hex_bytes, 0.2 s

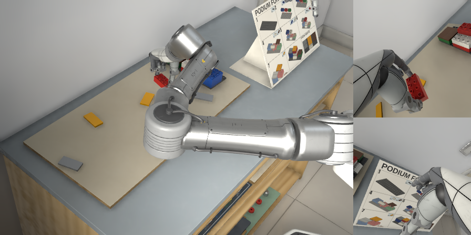R 490 680 1388, 0 100 0, -54 0 84, 104, tips 9 -10 133, 25 112 135, 7 113 135, -11 113 131. L 34 853 1149, 1 100 0, 61 0 -79, 38, tips 12 -14 134, 16 -88 135, 7 -48 68, -11 -47 60. Base. Camera 979, 6 66 75, 100 -9 0

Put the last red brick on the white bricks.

7FC800801800800800000800800800800800800800800800800800800A6E6DD8018067FA756C69800800800800800800800800800800800800800800800
